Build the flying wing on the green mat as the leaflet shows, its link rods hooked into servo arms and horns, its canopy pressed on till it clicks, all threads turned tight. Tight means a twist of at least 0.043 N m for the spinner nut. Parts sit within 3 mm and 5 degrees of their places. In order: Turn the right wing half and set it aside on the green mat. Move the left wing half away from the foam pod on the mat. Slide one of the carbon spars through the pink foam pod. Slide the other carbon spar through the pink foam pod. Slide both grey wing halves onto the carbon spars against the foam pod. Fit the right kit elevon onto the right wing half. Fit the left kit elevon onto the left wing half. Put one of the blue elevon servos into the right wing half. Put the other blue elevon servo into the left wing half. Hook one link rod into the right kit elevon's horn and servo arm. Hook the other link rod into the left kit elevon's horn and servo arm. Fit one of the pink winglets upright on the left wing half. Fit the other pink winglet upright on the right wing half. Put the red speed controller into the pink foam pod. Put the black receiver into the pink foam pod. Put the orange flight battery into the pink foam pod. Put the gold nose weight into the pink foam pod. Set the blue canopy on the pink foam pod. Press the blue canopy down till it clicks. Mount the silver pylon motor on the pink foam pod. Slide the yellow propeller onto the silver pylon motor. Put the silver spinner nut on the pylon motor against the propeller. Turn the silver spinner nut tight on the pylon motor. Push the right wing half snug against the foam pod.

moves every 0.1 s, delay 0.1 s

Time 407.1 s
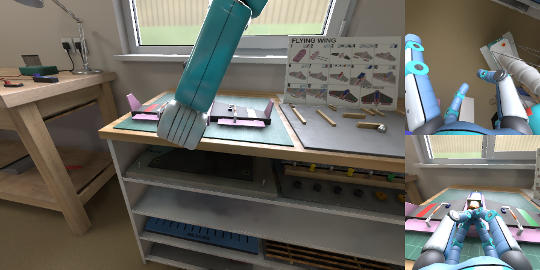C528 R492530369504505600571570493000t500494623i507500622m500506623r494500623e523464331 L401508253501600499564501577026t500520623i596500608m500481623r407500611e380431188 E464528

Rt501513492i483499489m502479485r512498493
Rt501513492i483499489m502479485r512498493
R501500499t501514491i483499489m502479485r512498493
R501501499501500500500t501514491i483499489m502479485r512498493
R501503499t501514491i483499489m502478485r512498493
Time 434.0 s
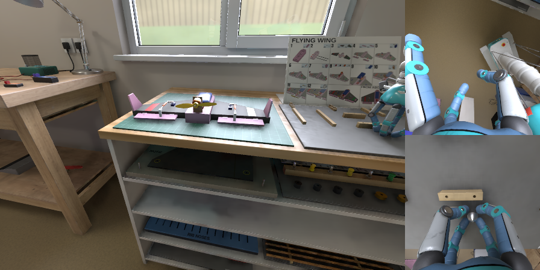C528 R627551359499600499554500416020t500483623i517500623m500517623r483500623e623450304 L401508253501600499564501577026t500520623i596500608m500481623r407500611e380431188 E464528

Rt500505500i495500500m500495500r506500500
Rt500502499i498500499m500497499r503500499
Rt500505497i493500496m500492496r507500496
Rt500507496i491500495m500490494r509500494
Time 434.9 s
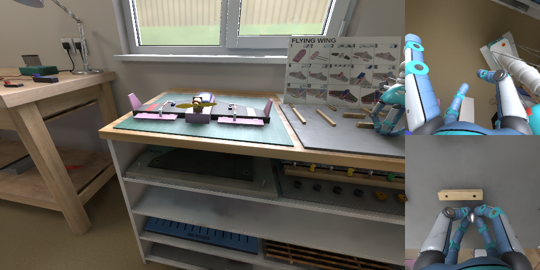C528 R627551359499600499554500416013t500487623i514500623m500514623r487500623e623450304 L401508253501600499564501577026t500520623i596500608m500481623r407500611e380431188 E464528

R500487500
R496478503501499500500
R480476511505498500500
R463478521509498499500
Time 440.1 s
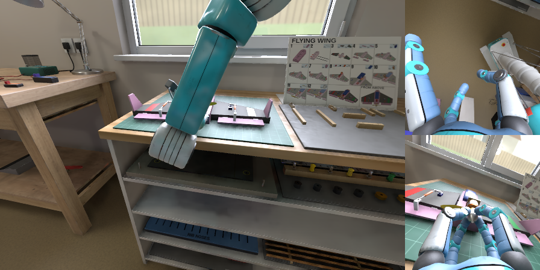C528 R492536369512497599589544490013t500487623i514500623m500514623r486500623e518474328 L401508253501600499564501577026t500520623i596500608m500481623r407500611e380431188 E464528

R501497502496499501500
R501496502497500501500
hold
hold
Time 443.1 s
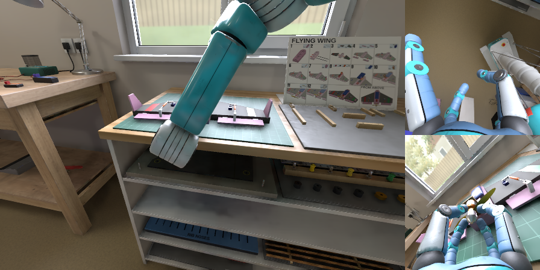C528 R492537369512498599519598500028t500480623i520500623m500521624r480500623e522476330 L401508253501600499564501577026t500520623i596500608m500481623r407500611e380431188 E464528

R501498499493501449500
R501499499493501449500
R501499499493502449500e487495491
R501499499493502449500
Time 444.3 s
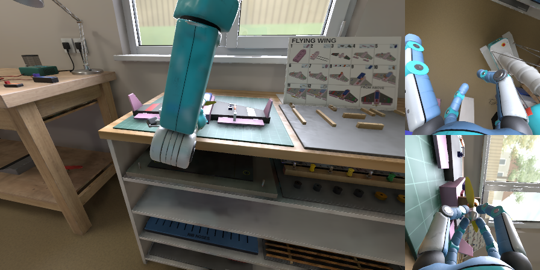C528 R492537369513497599559420490020t500483623i518500623m500517624r483500624e508469321 L401508253501600499564500577026t500520623i596500608m500481623r407500611e380431188 E464528

R501499499496500470500t500505500i499500500m500493500r506500500
Rt500500499m500498499r506500500
Rt500503499i494500498m500494497r504500498
Rt500507497i488500495m500489494r508500495
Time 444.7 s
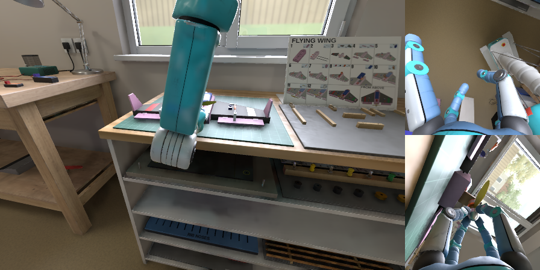C528 R492537369512497599517402495015t500486624i518500624m500514625r488500625e508469320 L401508253501600499564501577026t500520623i596500608m500481623r407500611e380431188 E464528

R500499500500500504500t500506497i489500495m500490495r507500495
R500499500503500523500
R500499500506500544500r506500497
R500500500508499554500
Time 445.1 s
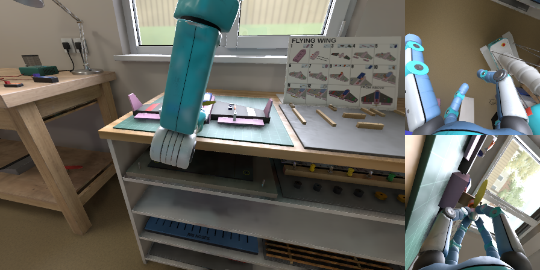C528 R492537369512497599531405493014t500486623i516500624m500513624r488500623e509470321 L401508253501600499564500577026t500520623i596500608m500481623r407500611e380431188 E464528

R500500500508499555500t500506498r507500497
R500499500508499555500t500506497i489500495m501489495r508500496
R500499500508499555500t500507497i488500495r509500496
R499499500508499556500m501488494e511509506
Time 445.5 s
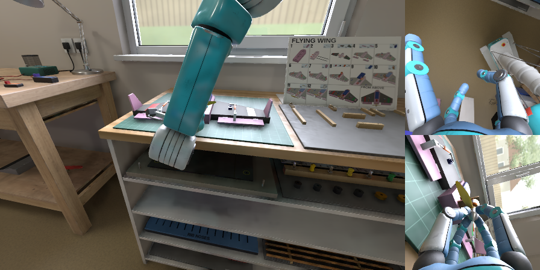C528 R492537369513497599590459487013t500486623i516500624m500513624r488500623e516474327 L401508253501600499564500577026t500520623i596500608m500481623r407500611e380431188 E464528

R499499500508499556500e504504502
R499499499508499555500m501488495e500501500
R499499499508499555500e498500499
R499498500508499556500m501489495e498499499
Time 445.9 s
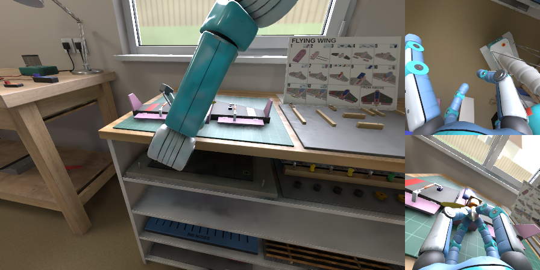C528 R491537369513497599591540489013t500486623i516500624m500513624r489500623e519476329 L401508253501600499564501577026t500520623i596500608m500481623r407500611e380431188 E464528

R499498500508499556500m501489494e499499499
R499498500508499556500m501489494e504503502
R500498499507499552500t500506498i491500496m501491496r506500497
R501498499505499533500t500502499i497500499m500497499r502500499
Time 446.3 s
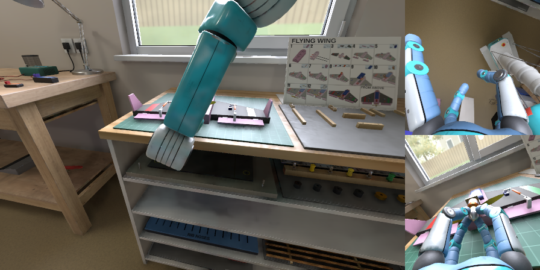C528 R491537369513497599531595499013t500486623i516500624m500513624r489500623e520476329 L401508253501600499564500577026t500520623i596500608m500481623r407500611e380431188 E464528

Rt500499500i501500500m500501500r499500500
Rt500498500i502500500m500502500r498500500
R500499500500500500500t500497500i503500500m500503500r497500500
Rt500496500i504500500m500504500r496500500
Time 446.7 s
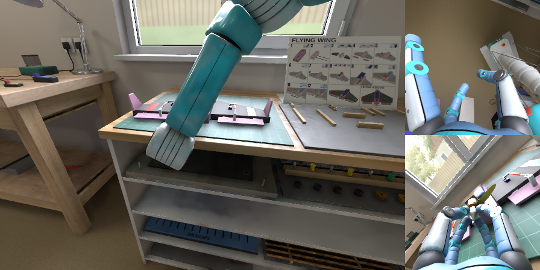C528 R491536369513497599502600503016t500485624i518500624m500515625r487500624e522478330 L401507253501600499564501577026t500520623i596500608m500481623r407500611e380431188 E464528

hold
Rt500499499i500500499m500504499r496500499
Ri498500499m500502499
Rm500501499r498500500
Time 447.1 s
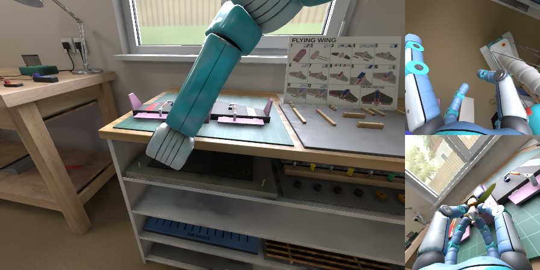C528 R491537369513497599502600503024t500481624i521500624m500518624r483500623e522478330 L401507253501600499564501577026t500520623i596500608m500481623r407500611e380431188 E464528

R501498499500500496500t500497500i502500499m500503499r496500500
R502498500497502477500i502500500
R503498501494504456500r497500500
R502498501493503447500
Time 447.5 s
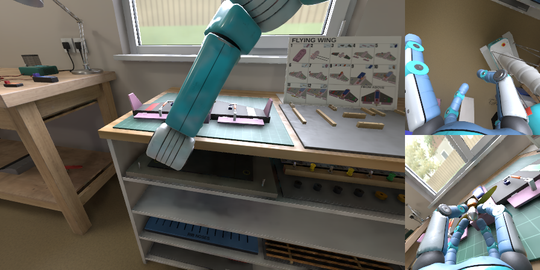C528 R491537369513497599517599501028t500479623i521500623m500521623r480500623e521477329 L401507253501600499564501577026t500520623i596500608m500481623r407500611e380431188 E464528

R501499500492502445500
R501499499491502445500
R501498499491502445500
R501498499491502445500
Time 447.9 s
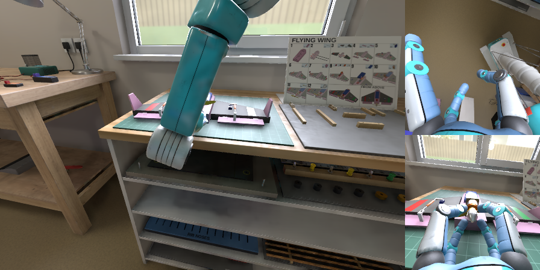C528 R491536370515495599583555490030t500479623i521500623m500522623r479500623e513473325 L401507253501600499564501577026t500520623i596500608m500481623r407500611e380431188 E464528

R500499499491502445500
R500499499491502445500e492496493
R500498499490502445500t500504500i495500500m500497500r504500500e499498499
R501498500490502445500t500505500m500496500e501500501
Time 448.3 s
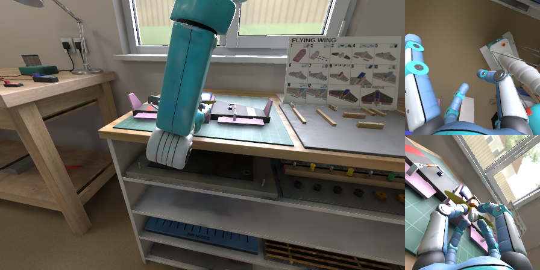C528 R491536370515495599596475485030t500478623i521500623m500522623r478500623e507470320 L401507253501600499564501577026t500520623i596500608m500481623r407500611e380431188 E464528

R501499500491502444500t500505500i494500499m500496500r505500500e500501500
R501499499491501444500t500505500i494500499m500496500r505500500e500501500
R500498499492501448500t500505500i495500500m500496500r505500500e500500500
R500498500495501468500t500505500i501500500m500496500r505500500
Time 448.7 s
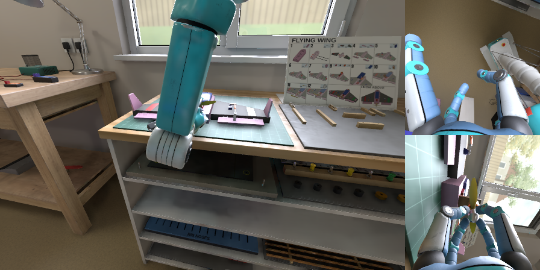C528 R492537370515496599545411490020t500484623i516500623m500518623r483500623e508470320 L401508253501600499564501577026t500520623i596500608m500481623r407500611e380431188 E464528

Rt500505500i502500500m500495500r505500500
Rt500501499i496500498m500498499r502500499
R501498499500500500500t500504497i490500496m500492496r507500496
Ri491500497
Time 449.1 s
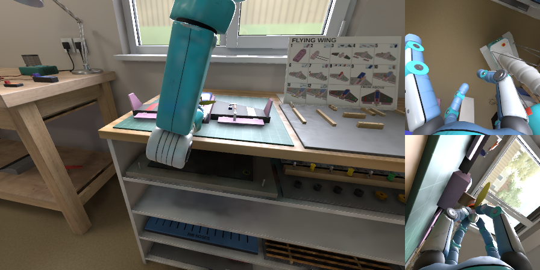C528 R491536370515496599518402493015t500488624i516500623m500516624r486500624e507470320 L401507253501600499564501577026t500520623i596500608m500481623r407500611e380431188 E464528

Ri494500498m500494497
R500499499500500501500r506500497
R500499499503500517500
R500498499507499539500
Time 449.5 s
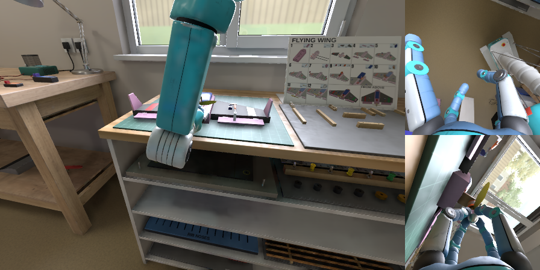C528 R491536370515496599518402493014t500488623i514500623m500515623r487500623e507470320 L401507253501600499564501577026t500520623i596500608m500481623r407500611e380431188 E464528

R501498500509498552500
R501498500509498555500
R500498500509498555500t500505498i492500497m499492497r507500497
R500498499509498556500t500504498i494500497m499494497r506500497
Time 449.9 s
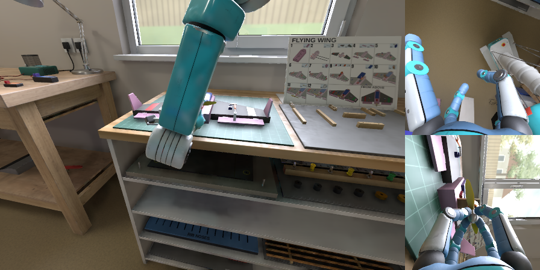C528 R491536370515496599576437486014t500488623i514500623m500515623r487500623e513472325 L401507253501600499564500577026t500520623i596500608m500481623r407500611e380431188 E464528

R500498499509498556500m499494497e514508508
R501498500510498555500m499493497e508504504
R501499500510498555500m499494497e502503501
R500499499509499556500i493500497m499493497r507500497e500501500
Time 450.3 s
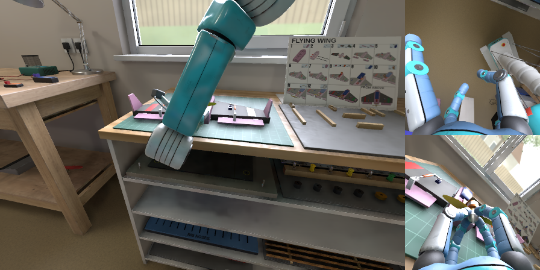C528 R491536370515496599598515486014t500488623i514500623m500515623r487500623e519476328 L401508253501600499564500577026t500520623i596500608m500481623r407500611e380431188 E464528

R500498500509499556500m499492497e500500500
R501498500509498556500t500505498i492500497m499492497e500500500
R501499499509498556500m499493497e502501501
R501498500509498555500t500504498i493500497m499494497e508505504
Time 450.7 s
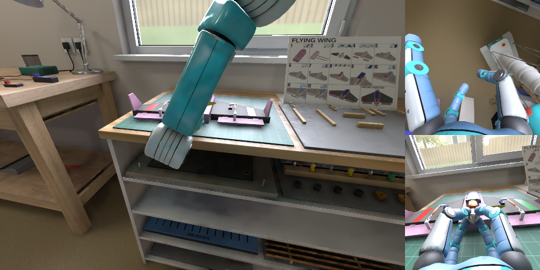C528 R491536370515496599554584496013t500488623i514500623m500515623r487500623e519476328 L401507253501600499564501577026t500520623i596500608m500481623r407500611e380431188 E464528

R501498500507499539500t500502499i497500499m499497499r503500499
R501499499503500517500t500499500i501500500m500501500r499500500
Rt500498500i502500500m500502500r498500500
Rt500497500i503500500m500503500r497500500
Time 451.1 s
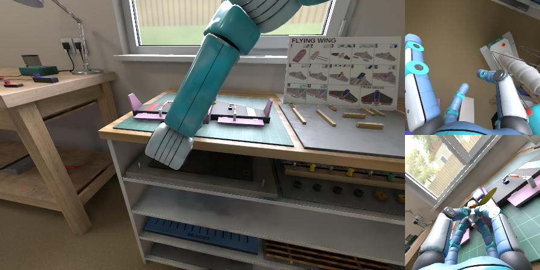C528 R491536370515496599501600504015t500487623i514500623m500516623r486500623e522478330 L401508253501600499564501577026t500520623i596500608m500481623r407500611e380431188 E464528

Rt500497500i503500500m500503500
Rt500497500m500502500
Rm500500499r498500500
Rt500498500i501500500m500499500
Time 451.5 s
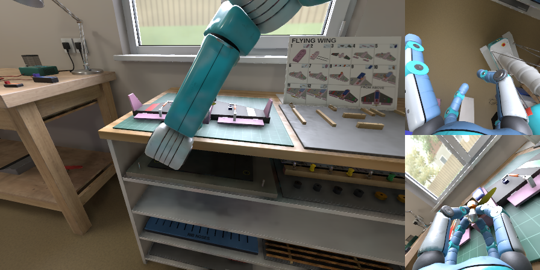C528 R491536370515496599501600504022t500483623i517500623m500519623r483500623e522478330 L401508253501600499564501577026t500520623i596500608m500481623r407500611e380431188 E464528

R500499499497500484500t500495500i504500500m500503500r496500500
R500500498494501461500t500496500r496500500
R500500498492501448500
R500499498491502445500
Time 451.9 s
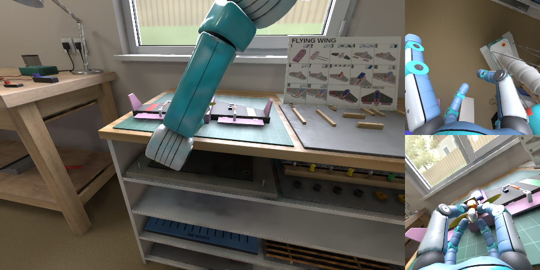C528 R491537369515495599538593499028t500479623i521500623m500520623r480500623e519477328 L401508253501600499564501577026t500520623i596500608m500481623r407500611e380431188 E464528

R501498499491502444500e480488487
R501498499491502444500
R500499499491502444500
R500499499491502445500
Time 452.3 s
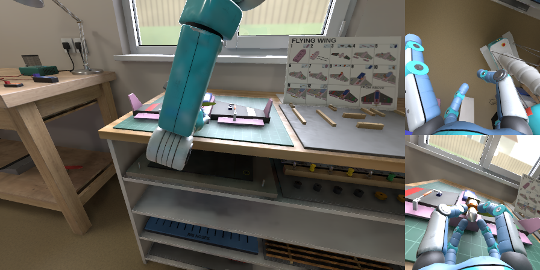C528 R491537369515495599593533488029t500479623i521500623m500521623r478500623e511472323 L401508253501600499564501577026t500520623i596500608m500481623r407500611e380431188 E464528

R501498500491502445500e494497495
R501498499491502445500t500502500i498500500m500499500r502500500e501500501
R501499499491502444500t500505500i495500500m500496500r505500500e501502501
R500499499491502444500i495500500r505500500e500502500
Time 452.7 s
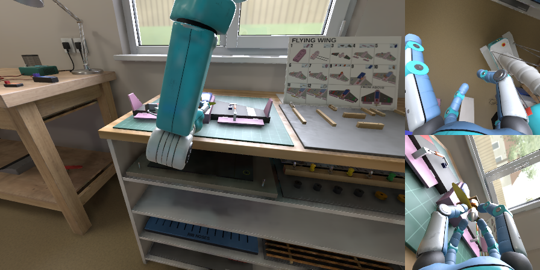C528 R491536369515495599587452485028t500480623i521500623m500521623r479500623e507470320 L401507253501600499564501577026t500520623i596500608m500481623r407500611e380431188 E464528

R500499500491502444500t500505500i494500500m500496500r505500500e500501500
R500499500491502445500t500505500i494500500m500495500r505500500e499500499
R500498499493501461500t500505500i494500500r505500500e500499500
R501498499497501483500t500505500i500500499m500495500r506500500
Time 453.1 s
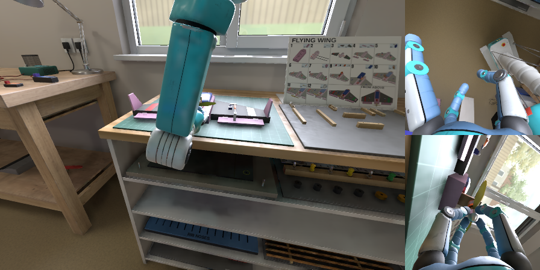C528 R491537369515495599525403492017t500486623i515500624m500516623r485500624e507471320 L401507253501600499564501577026t500520623i596500608m500481623r407500611e380431188 E464528

Rt500502499i496500498m500497499r504500498
Rt500505497i490500495m500492496r508500495
R500498499500500501500
R500498499503499517500t500504498i492500497m500494497r506500497
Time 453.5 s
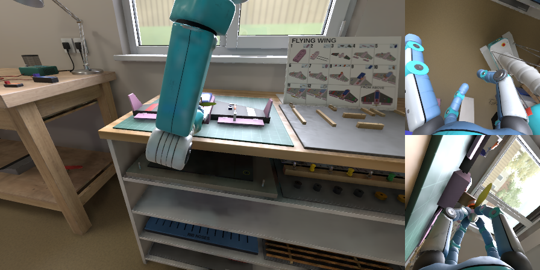C528 R491537369515495599517402493014t500487623i514500623m500515623r486500623e507471320 L401508253501600499564501577026t500520623i596500608m500481623r407500611e380431188 E464528

R500498499507498539500t500504498r507500497
R500499500509498552500m500494497
R500499500509498556500i492500496m500493496
R501498500509498556500t500505497i491500496m500492496r508500496
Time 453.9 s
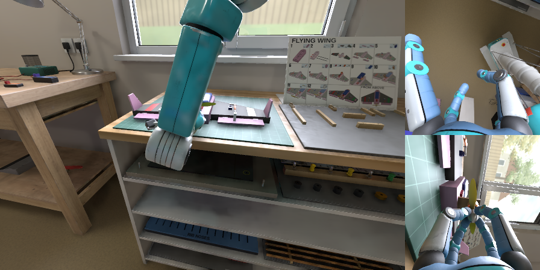C528 R491537369515495599569429486014t500488623i514500624m500515623r486500623e511472323 L401508253501600499564501577026t500520623i596500608m500481623r407500611e380431188 E464528

R501498500509498556500i490500495r509500496
R500498500509498556500m500491496e513510508
R500498499509498556500e505505503
R500498499509498556500e500500500
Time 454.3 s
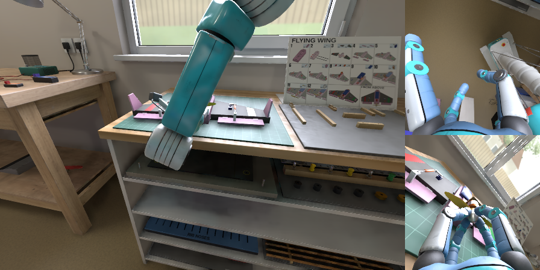C528 R491536369515496599599505486014t500488623i513500623m500515623r487500623e518476328 L401508253501600499564501577026t500520623i596500608m500481623r407500611e380431188 E464528

R501498500509498556500e500501500
R501498499509499556500e500501500
R501498499509499556500e500501500
R500498500510498556500e502502501
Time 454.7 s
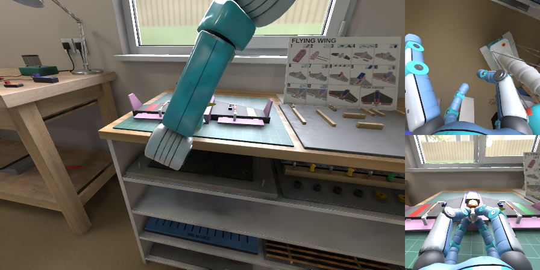C528 R491536369515496599562578494014t500488623i513500623m500515623r486500623e519476328 L401508253501600499564501577026t500520623i596500608m500481623r407500611e380431188 E464528

R500498500510498555500i492500496m500492497r508500496e506505503
R501499499506499539500t500502499i496500498m500497498r504500498
R501499499503499517500t500499500i501500500m500501500r499500500
R501498499501500504500t500498500i502500500m500502500r498500500
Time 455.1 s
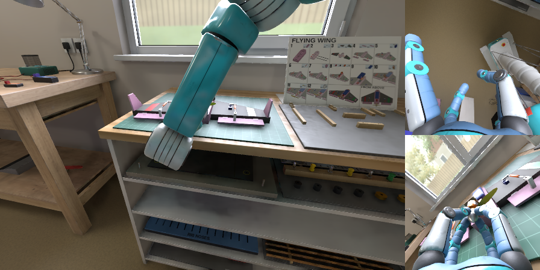C528 R491536369515496599501600504015t500487623i514500623m500515623r486500623e521477329 L401508253501600499564501577026t500520623i596500608m500481623r407500611e380431188 E464528

Rt500497500i503500500m500503500r497500500
hold
Rt500498500r498500500
Rt500498500i502500500m500500501
R500499500500500499500t500498500i502500500m500501500r498500500
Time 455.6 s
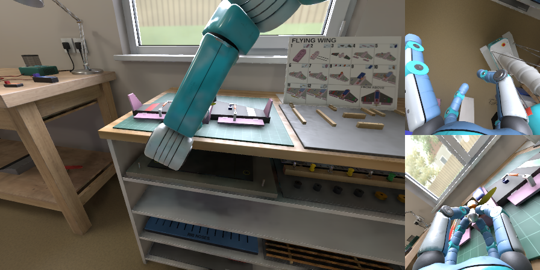C528 R491536369515496599500600505021t500484623i517500623m500518623r483500623e521478329 L401508253501600499564501577026t500520623i596500608m500481623r407500611e380431188 E464528

R500499500497500483500t500495500i505500500m500503500r496500500
R500500499493501461500i504500500r496500500
R500500499491502448500m500503500
R501500499491502445500
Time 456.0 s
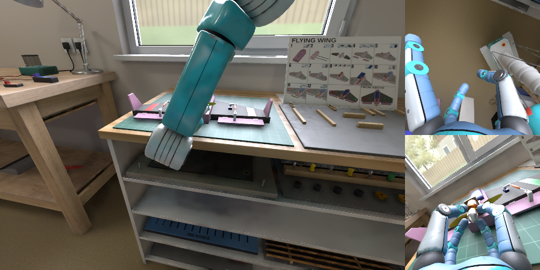C528 R491537369515496599537593498028t500479623i521500623m500520623r480500623e518476328 L401508253501600499564501577026t500520623i596500608m500481623r407500611e380431188 E464528

R501499499491501445500
R501498499491501444500
R500498499491502444500
R500499499491502444500
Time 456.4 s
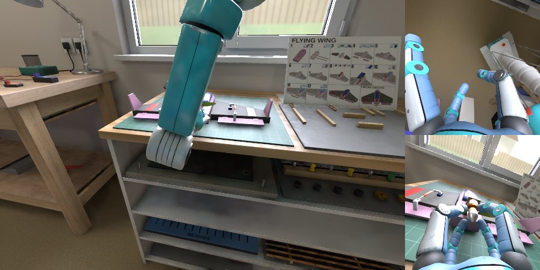C528 R491537369514496599593534488030t500478623i522500623m500522623r479500623e511472323 L401508253501600499564501577026t500520623i596500608m500481623r407500611e380431188 E464528

R501499499491502445500e493498494
R501498499491502445500t500501500i498500500m500499500r502500500e500500500
R501498500491502444500t500504500i494500500m500495500r505500500e501501501
R500499500491502444500e500501500
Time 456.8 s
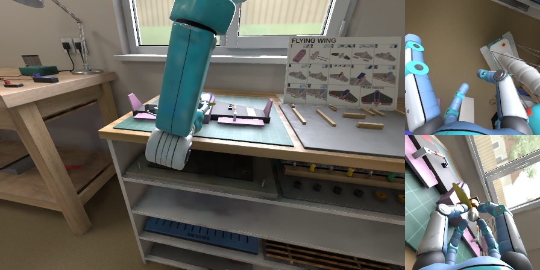C528 R491537369515496599587453485029t500479623i521500623m500521623r479500623e507470320 L401508253501600499564501577026t500520623i596500608m500481623r407500611e380431188 E464528

R500499499491502444500t500504500i494500500m500495500r505500500e500501500
R500499499491501445500t500504501i494500500m500495500r505500500e500500500
R501498499493501461500t500504500i494500499m500495500r505500500
R501498499497501483500t500505500i499500499m500499500r505500500e500500500
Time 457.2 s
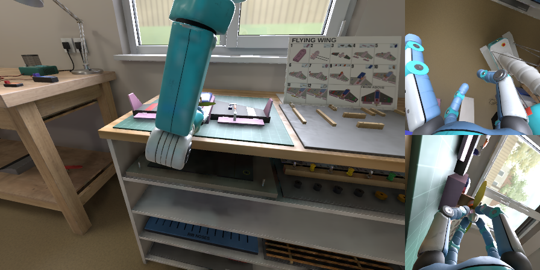C528 R491536369515496599525404492019t500484623i515500624m500516624r485500623e507470320 L401507253501600499564501577026t500520623i596500608m500481623r407500611e380431188 E464528

Rt500505500r501500500
Rt500502499i494500498m500495498r505500498
Rt500503497i489500495m500490495r508500495
Ri489500496
